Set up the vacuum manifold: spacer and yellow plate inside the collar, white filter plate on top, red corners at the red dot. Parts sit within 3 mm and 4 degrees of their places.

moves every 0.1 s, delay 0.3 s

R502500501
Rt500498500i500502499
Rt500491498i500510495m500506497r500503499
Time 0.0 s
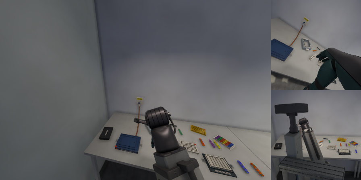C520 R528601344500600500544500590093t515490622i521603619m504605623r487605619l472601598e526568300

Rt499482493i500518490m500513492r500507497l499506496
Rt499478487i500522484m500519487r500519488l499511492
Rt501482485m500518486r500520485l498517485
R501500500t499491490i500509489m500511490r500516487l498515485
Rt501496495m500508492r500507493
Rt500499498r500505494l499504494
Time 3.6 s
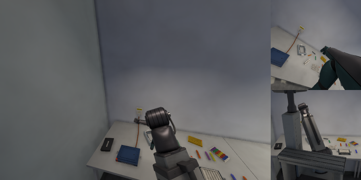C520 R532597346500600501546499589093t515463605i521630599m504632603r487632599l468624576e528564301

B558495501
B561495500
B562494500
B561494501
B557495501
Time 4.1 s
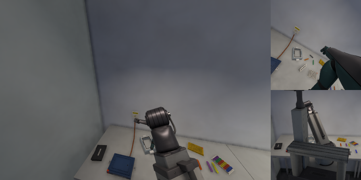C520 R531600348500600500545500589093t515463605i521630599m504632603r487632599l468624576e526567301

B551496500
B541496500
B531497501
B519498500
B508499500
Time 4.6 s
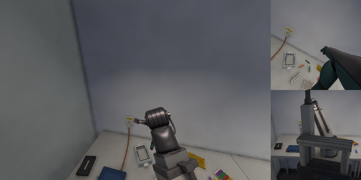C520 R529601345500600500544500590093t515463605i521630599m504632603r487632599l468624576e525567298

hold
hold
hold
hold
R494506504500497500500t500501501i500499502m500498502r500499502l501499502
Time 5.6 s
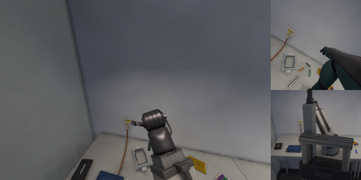C520 R522605347501600500537499593093t515466607i521627602m504629606r487629602l469621580e522570302

R457530513500483501500t500509504i500493504m500495503r500493504l500498502
R457531513500483501500i500495503m500496503r500496503l500498502
R458531512501483501500t500501500i500500501m501500500r500498501l500498502
R457531511501482501500t500499500i500497501m500496502
R457531510500482501500t500495498i500500501m500499501l500499501
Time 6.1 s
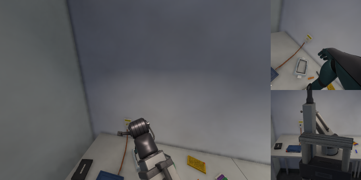C520 R500620354501600500508500600093t515482619i521613613m504615617r487614614l471611591e512582307

R457531510500482501500t500500499i500498501l500499500
R457531510500483501500t500507501i500498501m500499500
R457531509500482501500t500519504i500492502m500495501
R457531508500482502500t500501500i500499500m500499500
R457531508500482502500t500494499i500502500m500502500l501499501
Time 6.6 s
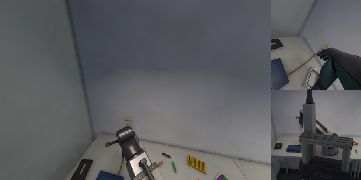C520 R476638360501600500474500597093t515482618i521611615m504613619r487613615l471608593e500595313

R458532508500482501500t500490498i500504499
R457532507500482501500
R457532506500482501500l500501500
R457533506501481501500
R457534506500481501500
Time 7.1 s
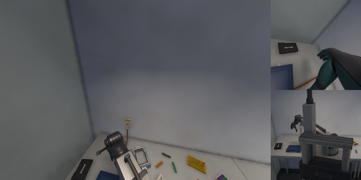C520 R451655364501600500444501583093t515484619i521610615m504612619r487613615l472607594e485609322

R458534506500481501500
R458533505500481501500
R459534504500481501500
R459534504500480501500
R460533504500480501500
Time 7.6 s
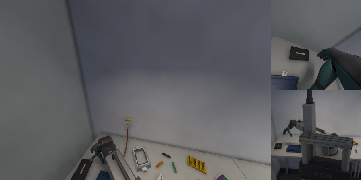C520 R430672366501600500419501559093t515483618i521611615m504613619r487613615l472608594e471622332

R460535504500481501500
R463535503500482501500
R467532502500483501500
R473528502499486501500
R482523502499490501500
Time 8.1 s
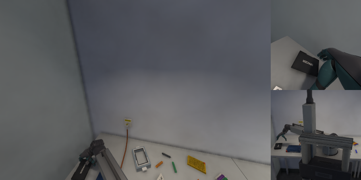C520 R407691368501600500403501526093t515483618i521611615m504613619r487613615l472608594e453639344

R490516501500494501500
R496509500
R499505500
hold
hold
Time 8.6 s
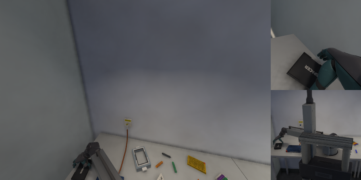C520 R396704369500600500400500506093t515483618i521611615m504613619r487613615l472608594e441651352

R501499501
hold
hold
hold
R502498501
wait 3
R501507501500499500500
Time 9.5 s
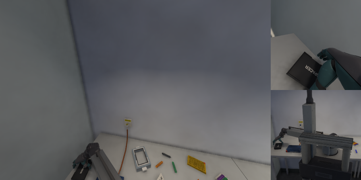C520 R395705369500600500400500506093t515483618i521611615m504613619r487613615l472608594e440652352

R501514501t500502501i500499501m500498501r500499501l500493505
R500514501t500506503i500495503m500494503r500496503l500491506
R500511501t500509504i500492505m500491504r500492504
R501508500t500511503i500490505m500489503r500490503l500496502
R502505500t500508501i500494502m500490501r500494502l500497502
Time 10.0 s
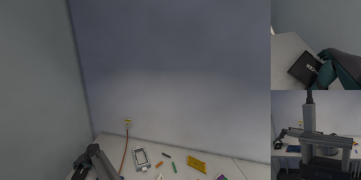C520 R395709369500600500400500505093t515483619i521610615m504612619r487612616l472605596e440655353

R501502500501500500500t500507500i500501499m500497500r500496501l500499500
Rt500501500i500498501r500495500l500499501
R501500501t500513502i500492502m500496501l500499501
Rt500524502i500485504m500490502r500496501
R502498501t500529501i500485503r500495501
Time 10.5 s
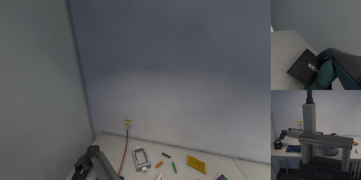C520 R395712369500600500400500505093t515493622i521604619m504602622r488603620l472598600e440659353

R503489500500501500500t500533501i500482503m500487500r500494501l500499501
R505479499500503500500r500495501l500496502
R510473496500508500500
R516474494500513500500t500534501i499485503
R520480492499517501500
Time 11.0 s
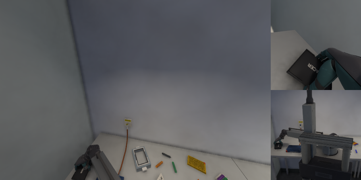C520 R396709369500600501400500507092t516493622i521600620m504600623r487600619l472596601e440657352

R522489491499518500500
R522494491500519500500
R522497491500519500500
R522498491500519500500
R522498491500518500500t499533501r501495501
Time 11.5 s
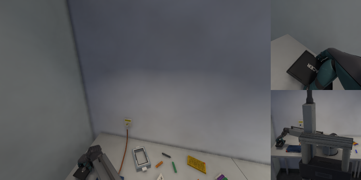C520 R405700365500600500406500534092t516493622i521600620m504600623r487600619l472593603e448648342

R523498491500519500500
R523499492500519500500
R522499491500519500500
R522499491500519500500
R522498491500518499500t498533500i500485503
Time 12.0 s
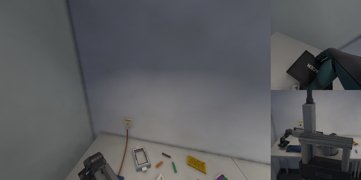C520 R416699360499600500424499565092t516493623i521600620m504600623r488600619l472593603e457647328

R522498491499519499500
R522499491499519500500
R522499491500519500500
R522498491500519500500
R522498491500519500500
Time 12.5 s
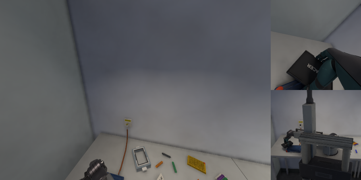C520 R428699355499600499453500588092t515493623i521600620m504600623r488601619l472593603e462646316

R522499491500519500500
R523499491499519500500
R522500491499518499500
R522501492500518499500
R520503493500517500500
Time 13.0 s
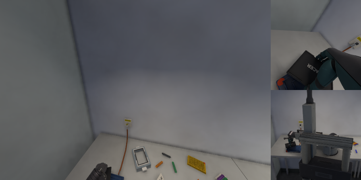C520 R439698350498600501487499599092t514493623i521600620m504600623r488601619l472593603e466646306

R517504494500514500500
R512507495499510499500
R508508497499507499500
R505507499
R503504500500501500500
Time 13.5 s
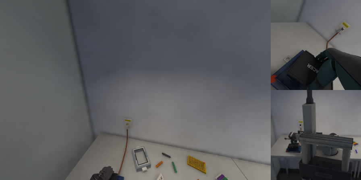C520 R449700346498600501517499599092t514493623i521600620m504600623r488601619l472593603e468647301

Rt500533501i499486503m501487501r500494501
hold
R501499500
hold
Rt500533500i500489502r500494501
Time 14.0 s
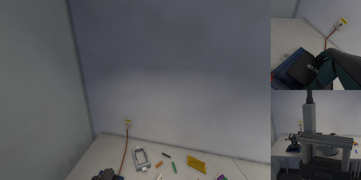C520 R451703345498600501522500598091t514493623i521599621m504600623r488600619l472593603e468649300

hold
R501500500501500502500
R501500500502500505500
R502501500503500506500r500493502
R502503499503500506500
R502505499503500505500t500531500i500493501m502485500r500491502
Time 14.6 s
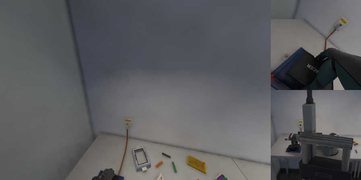C520 R450703345496600502522499598090t515494623i521597621m504601623r487601619l472593603e469650300

R502504501502500503500t502529499i500490501m500487500r500497501l500499500
R501505503501500502500t502520500i500496501m500490500r500501500l500497501
R501505503t501513500i500502500m500491500
Rt501509500i500507499m500493500r500502499
Rt501506500i500508498m500494500r500503499
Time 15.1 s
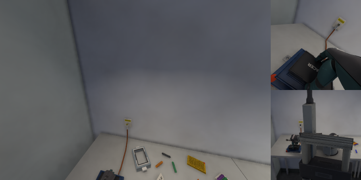C520 R448705345488599508521495598078t514499623i521585623m504597623r487596620l472592603e471653298

Rt500504501m500496500
Rt500503500r500503499
Rt500502501i500502500m500497501
Rt501502500i500502500r500502500
Rt501502500r500501500
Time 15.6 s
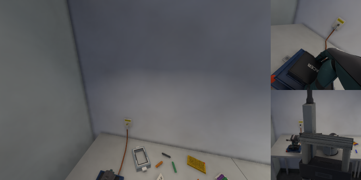C520 R448705346487599509521494598084t514496622i521593622m504596622r488596620l472590604e471653297

R501504500500500500500t501502500i500501500
R499504498504500500500t501501500r500502500
R499504498505500500500i500501500m499498500
R500503499502500500500t501505501i500498500m500497500r500501500
Rt501507501i500497501m500496500
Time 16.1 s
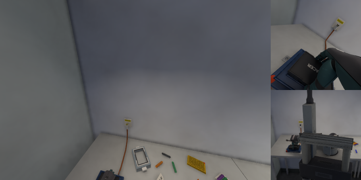C520 R448706345488599511521492597086t514495622i521595621m505595623r488597620l472590604e471654297

Rr500501500
Rt500505501
Rt500503501i500501500
Rt500502500r500501500
Rt500501500m500498500
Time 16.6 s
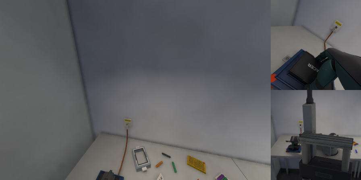C520 R448706345489598515521488597083t515496622i521593622m504597622r488598620l472590604e471656294

R501501501t500501500i500499500m500501500r500500499
Rt500499500i500499500r500501500
Ri500501500m500501500l500501500
Rt500499500m500502500l500502499
Rt500499500i500502499r500502500
Rt500495500i500505499m500507500r500503500l500504498
Rt500491497i500511496m500512499r500510497l500509496
Rt498489496i500513495m500517497r500515494l500513493
Rt500490495i500512494m500516494r500518491l501509494
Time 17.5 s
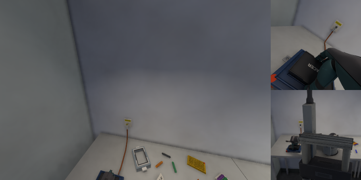C520 R448706345489598515521488597087t515494622i521595622m504598622r488599620l472592603e471655294

R501499501500500500500t499495497i500509495m500506497r500508496l501505497
Rt501499499i500503498m500499499r499500500l500505497
Rm500496501r500495503
R502492501t501501501m500497501
R504482502i500499500
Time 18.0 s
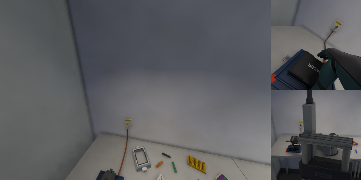C520 R450705344489598515522488597093t514482617i521612615m504616618r488617613l472605596e472655293

R511474507500501500500
R519470514500502500500i500497501m500499500r500498501l500497503
R530474521499502500500t500504502i500495503m500495503r500495503l500494504
R539483526499503499500t500505502m500495503r500494503
R544492528499503499500i500496503m500495503
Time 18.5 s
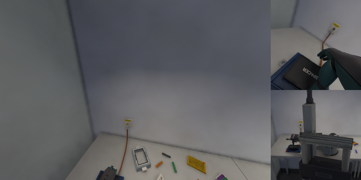C520 R453697346489598515523488597093t515483618i521611615m504613619r488613616l472608594e474649294

R546498528499503499500t500503501
R548501527499503499500m500498501
R548502526499503499500t501500500i500498501
R549503524499503499500t500505501i500496501m500497500
R549503522500503499500t500501501i501500500m500499500
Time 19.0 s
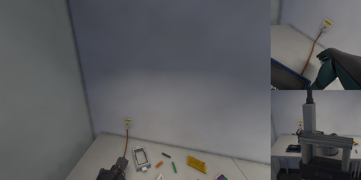C520 R473692361490599512527490596093t515488621i521605619m504606622r488607619l472602598e487643306

R550503521500503499500t500501500i501500500
R551502520499503499500t500498500i500502499m500501500
R551502519499503499500m500501500
R551502517499503498500
R552503516499503498500
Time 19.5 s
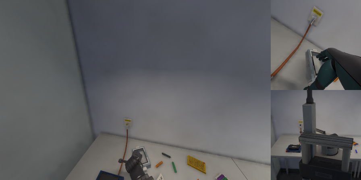C520 R499694373492599511531492595093t515490621i522603619m504605623r488606619l472602598e506644316

R552503515500503499500
R553503514500503499500
R553502512499503499500
R553502511499503499500
R553502510499503499500
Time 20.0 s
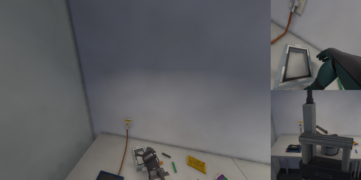C520 R527695381494599509536493593093t515489622i521604618m504605623r488606619l472602598e526644325

R553503508499503499500
R554503507499503499500
R554503505499503499500
R554502504499503499500
R554502503499503499500
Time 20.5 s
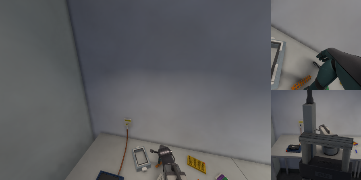C520 R556696387496600507541495591093t515489622i521604618m504605623r488606619l472602598e547645331

R554503502499503499500
R555503500499503499500
R554503499499503498500
R554503498499503498500
R553504497498504499500
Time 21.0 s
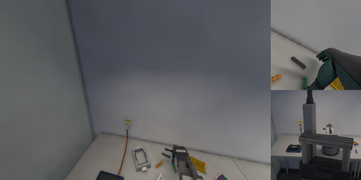C520 R585698388497600505545497589093t515489622i521604618m504605623r488606619l472602598e569646335

R553505495498504499500
R553506494499503499500
R547510493499503499500
R538513493499503499500
R527515495499502499500
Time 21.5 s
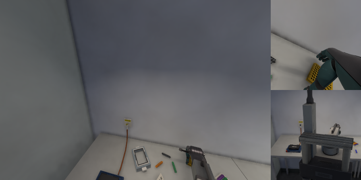C520 R614700386498600502550499586093t515489622i521604618m504605623r488606619l472602598e592648336

R516515498499501499500
R508511499
R503506499
R501503500
hold
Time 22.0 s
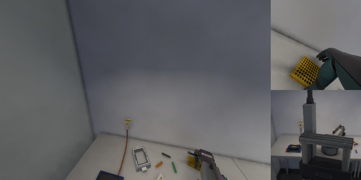C520 R629707383499600501553500585093t515489622i521604618m504605623r488606619l472602598e606653336

hold
R500500500
hold
hold
R500501500
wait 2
R501507500
